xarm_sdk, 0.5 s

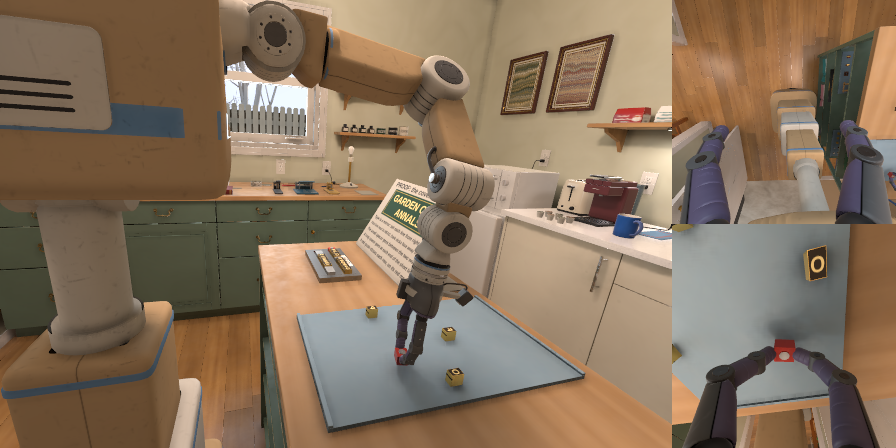R -117 -502 51, 4 16 -99, -96 27 0, 18, tips 0 -17 145, 0 17 146. L 400 89 401, 0 0 -100, 0 -100 0, 126, tips 0 75 146, 0 -74 147. Base. Camera -535 -234 416, 92 -28 -27, -28 -96 6
right.set_servo_cartesian([-117.0, -502.0, 51.2, 179.8, 9.5, -105.4])
right.set_gripper_position(120)
right.move_thumb(0.0, -17.0, 145.0)
right.move_index(0.0, 17.4, 145.7)
left.set_servo_cartesian([399.8, 88.7, 401.3, -179.9, 0.1, 0.0])
left.set_gripper_position(850)
left.move_thumb(0.0, 74.6, 146.0)
left.move_index(0.0, -74.1, 146.5)
base.move(0.0, 0.0, 0.0)

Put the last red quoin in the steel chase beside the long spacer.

right.set_servo_cartesian([-0.6, -477.6, 80.8, 179.8, 9.5, -118.8])
right.set_gripper_position(22)
right.move_thumb(0.0, -2.1, 139.2)
right.move_index(0.0, -5.6, 135.7)
left.set_servo_cartesian([400.1, 89.2, 401.2, -179.9, 0.0, 0.0])
